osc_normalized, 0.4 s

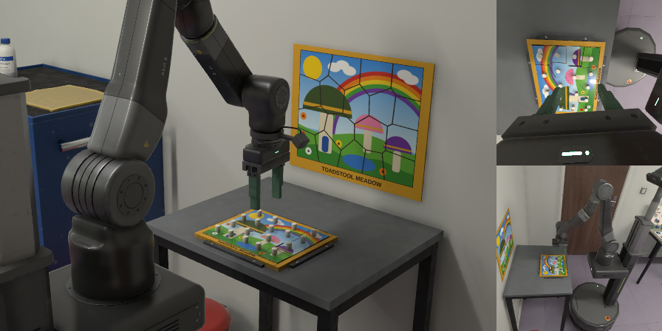R 443 -28 918, 0 -1 -100, -99 -12 0, 71. Base. Camera -597 -908 1454, 70 63 -32, 67 -74 1

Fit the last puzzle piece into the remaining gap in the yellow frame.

[0.141, 0.251, 0.366, 0.004, 0.002, 0.386, -1.00, 0.000, 0.000, 0.000]
